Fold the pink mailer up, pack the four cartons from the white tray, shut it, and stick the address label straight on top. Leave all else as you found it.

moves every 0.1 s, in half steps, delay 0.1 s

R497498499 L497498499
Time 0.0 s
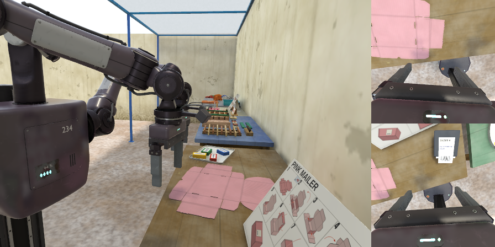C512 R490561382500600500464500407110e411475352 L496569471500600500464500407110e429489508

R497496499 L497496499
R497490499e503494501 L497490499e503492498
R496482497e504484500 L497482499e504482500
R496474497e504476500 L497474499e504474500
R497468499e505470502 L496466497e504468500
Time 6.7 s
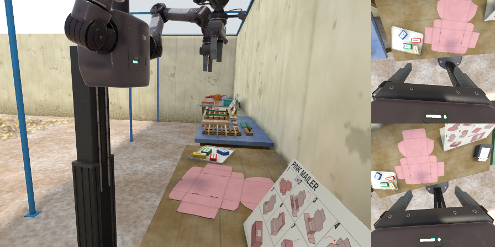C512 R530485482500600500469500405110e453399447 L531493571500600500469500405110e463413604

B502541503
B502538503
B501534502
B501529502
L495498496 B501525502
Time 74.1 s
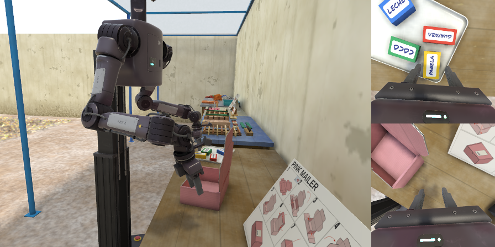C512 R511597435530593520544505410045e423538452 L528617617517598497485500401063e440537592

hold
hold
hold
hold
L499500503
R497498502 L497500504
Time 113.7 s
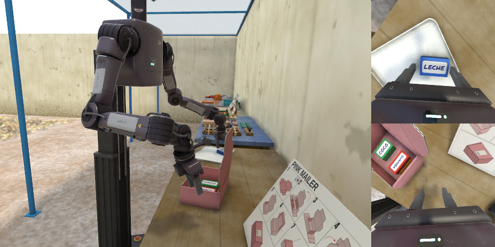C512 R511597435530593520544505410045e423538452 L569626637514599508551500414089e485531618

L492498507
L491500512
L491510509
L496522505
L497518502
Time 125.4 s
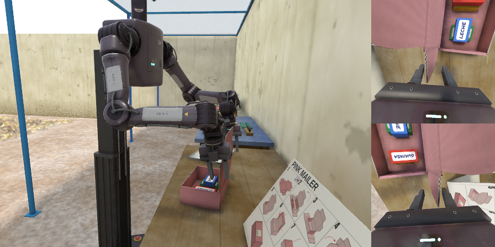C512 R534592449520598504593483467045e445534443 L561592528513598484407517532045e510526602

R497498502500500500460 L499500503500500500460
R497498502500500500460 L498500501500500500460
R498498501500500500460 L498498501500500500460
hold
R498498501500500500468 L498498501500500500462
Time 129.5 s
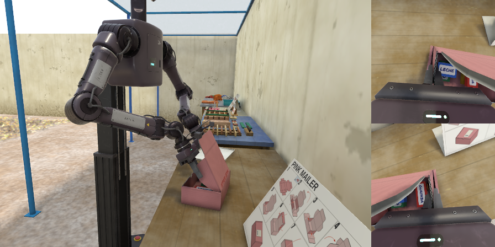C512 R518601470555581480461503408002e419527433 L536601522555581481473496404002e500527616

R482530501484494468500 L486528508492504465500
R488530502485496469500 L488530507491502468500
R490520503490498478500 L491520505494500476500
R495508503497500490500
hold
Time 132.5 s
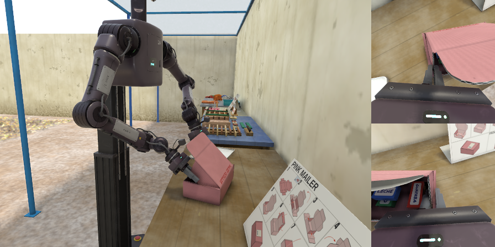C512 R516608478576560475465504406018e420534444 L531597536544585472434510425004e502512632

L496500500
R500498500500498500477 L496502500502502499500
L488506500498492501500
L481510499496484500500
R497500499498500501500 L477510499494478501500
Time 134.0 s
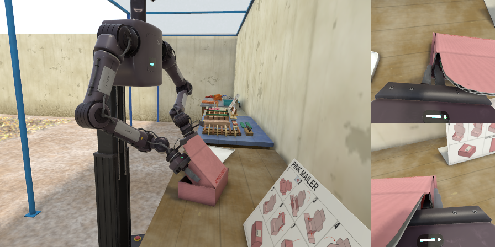C512 R517607477575560471464499407002e421535445 L525603536551584481464501407014e499519627

hold
hold
hold
hold
R495502507503496496500 L471484518498504492500
L447468541496510484497
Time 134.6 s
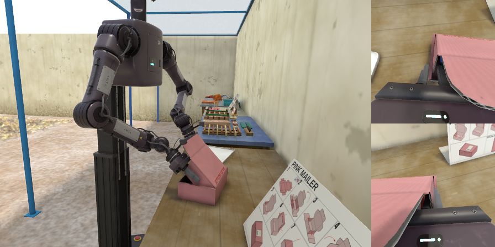C512 R517607477575560473466500406002e421534444 L523602537553582480463501407022e500519627

R494500506501496497500 L468472561505516488500e511460535
R496500505500498500500 L509484570517522497500e511434556
L537490557522528506500e511422560
R500500504 L548494542521530509494
L554498518521530509500
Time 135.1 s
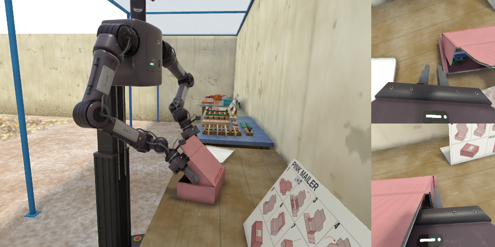C512 R516608477576559473467500406002e421534444 L525597551551583479446512417013e502507637

L555498499520530507497
L557498487520532507500
L559498479520532507500
L560500476518532508500
L557500475518532508500
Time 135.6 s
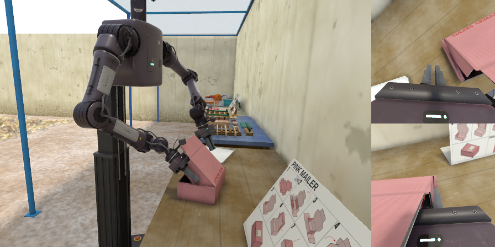C512 R517608478576559473467500406002e421534444 L542597549540590482424521439009e507502636

L558498477518532508500e545510450
L558498477518534508491e547506444
L557500475519534505500e545506441
L555500472519532505500
L544502464517532506500
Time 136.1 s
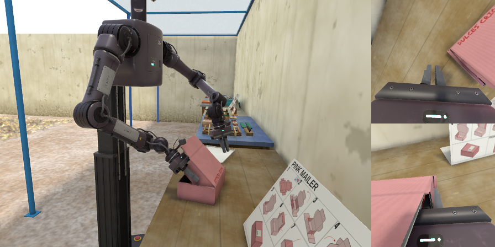C512 R517608478576559473467500406002e421534444 L558597542528595487408524470004e519504623

L530506451515534506500
L507514434514534504500
L488518417512534505500
L477520410510536506500
L473520407509536504500
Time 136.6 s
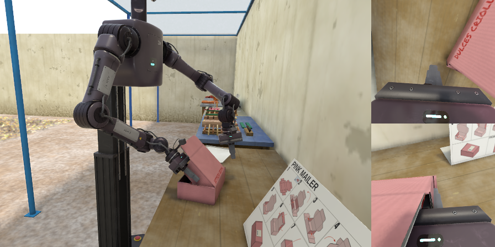C512 R517608478576559473467500406002e420534444 L563601524519598492402520504000e528507601

L472524408509534504500
L472526408509534504500
L463536417508526502500e485504391
L456548429505516502500
L467536457500508500500
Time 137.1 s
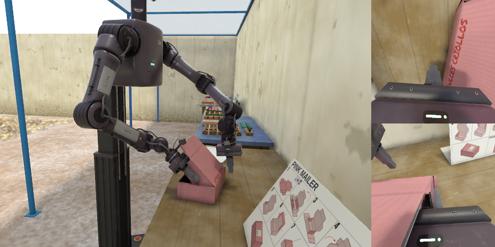C512 R517608478576559473467500406002e420534444 L554610500513599496407514534000e527510572

L486512487
hold
L498498505500500500500
hold
L498500501
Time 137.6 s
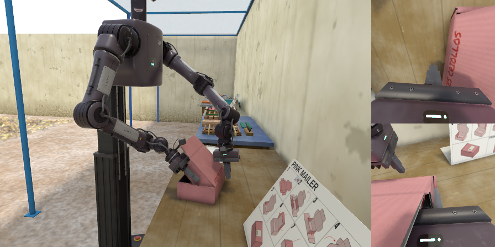C512 R517608478576559473467500406002e421534444 L551613496513599495408514536000e525511565

L489510504500498500500
L475524509500494500500
L475534509500494500500
R498500501500500500520 L485536506
L493522504
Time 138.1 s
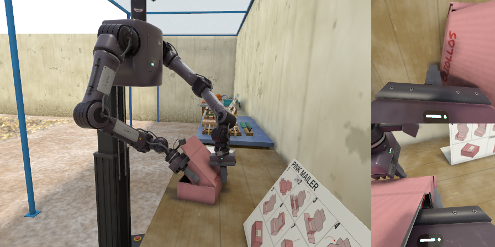C512 R517608478576559473467500406002e421534444 L548619497513599496407514533000e522514565

L497508504
hold
hold
hold
R497496502
R472486511501500502500
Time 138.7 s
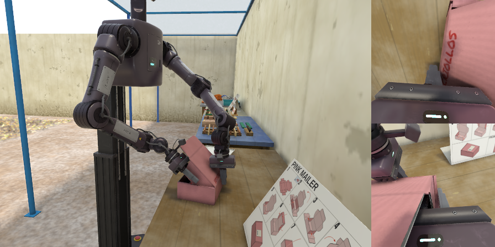C512 R516608478576559473467499406022e421534444 L547621497512599496407513533000e521515564

R437474523500498504500
R416468531499498507500
R415468532500498509491
R427476534504500516500e473490497
R440486536508502523486e484494500
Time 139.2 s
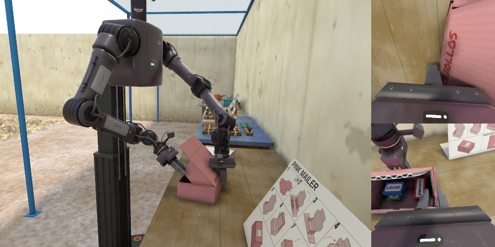C512 R500601483573563475468498405022e412531443 L547621497512599496407513533000e521515564

R455490534511502528500
R466494533512502530482
R478492535512502530500
R490486540511502528500
R498488529508502518500e533516509
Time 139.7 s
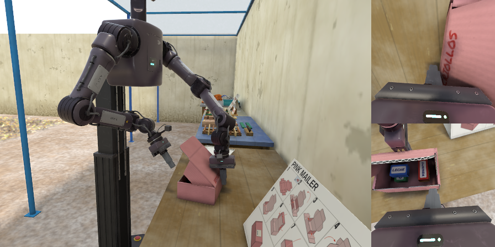C512 R489599492554582481467500406000e409531444 L547621497513599496407513533000e521515564

R501496513e555506479
R499500503501500502500e561498466
Re561496466
Re563494469
R498498501e562492472
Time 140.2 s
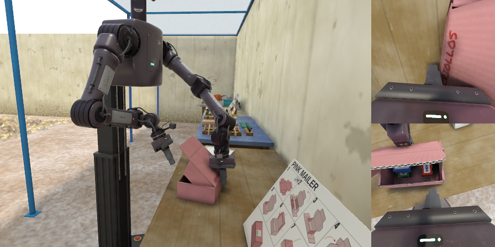C512 R489597496546587484467501406000e421533440 L547621497512599496407513533000e521515564

Re563490477
Re562488479
Re561484482
Re560482485
Re559480488
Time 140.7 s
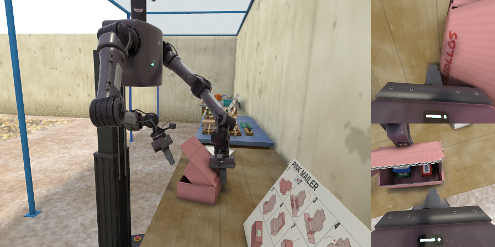C512 R489597496546587484467500406000e438530434 L547621497513599496407513533000e521515564

R498498505499500503500e555480488
R510486526504500511500e519490494
R525468553508500523500e466516510
R536458565509500529500
R538456564510500531500
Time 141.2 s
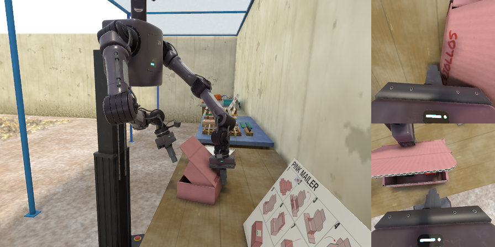C512 R493593503536593487466500406000e444530436 L547621497512599496407513533000e521515564

R524470544509500520500
R507488517504500507500
hold
L497500502
R500500500
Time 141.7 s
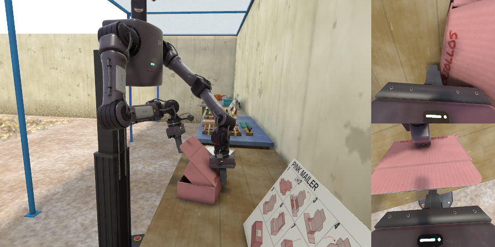C512 R497588510524597492466500406000e440534443 L547621497513599496407513533000e521515564

R519504496499498498500
R542512488
R528524489
R499532498
R487534505499498498500
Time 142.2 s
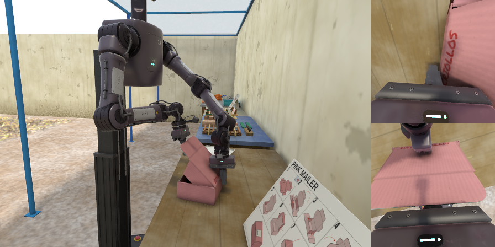C512 R503592508524597492467500406000e434537449 L547621497512599496407513533000e521515564

R483534507
R482532508
R485534506
R487536505
R491538505
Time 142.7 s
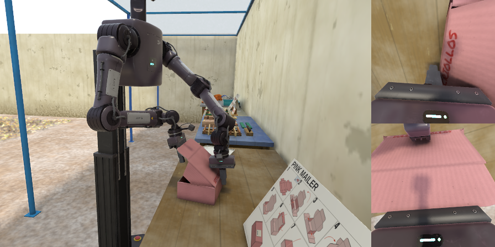C512 R499601509525596491468500405000e428538453 L547621497513599496407514533000e521515564

R493538504
R498538501
R503540501
R508540498
R514540497503500510500
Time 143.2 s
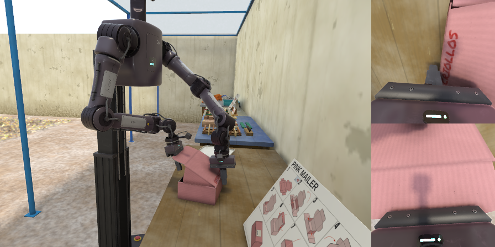C512 R496612510526596491468500405000e419539460 L548621497514599496407514533000e521515564

R518540495506500519500
R508536498510502526500
R498530501510502531500
R496522500508500527500 L491502500
R498512501507500517500 L491504500500500500500
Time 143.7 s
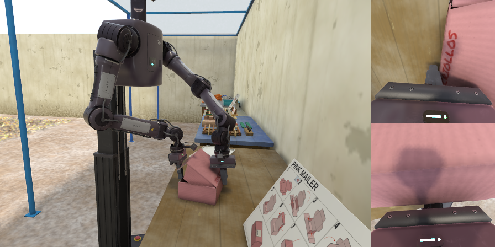C512 R497621510511599496467500405000e417540471 L548621497513599496407514533000e521515564

R500506500504500511500 L494506501
R502506499503500510500 L494508501500500500500
R502504499
R502502499
R500512500 L494510501
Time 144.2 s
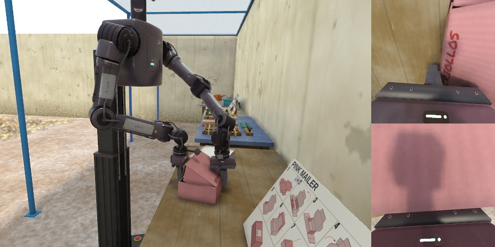C512 R497624510502600499468500405000e418541476 L548622497514599496406514532000e521515563

R496524500 L495518503
R492530502 L495522503
R490530503 L495522503
R495518503 L492516502500500500500
R498506501
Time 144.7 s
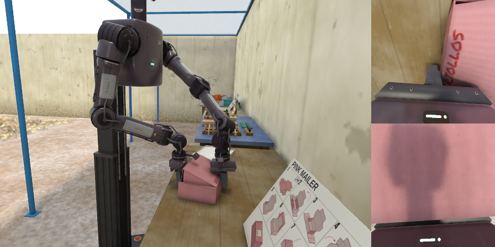C512 R495630511501600499468500405000e418541478 L549625497513599496406514532000e519516561

hold
L495502503
hold
L497506502
R500496500 L497512502
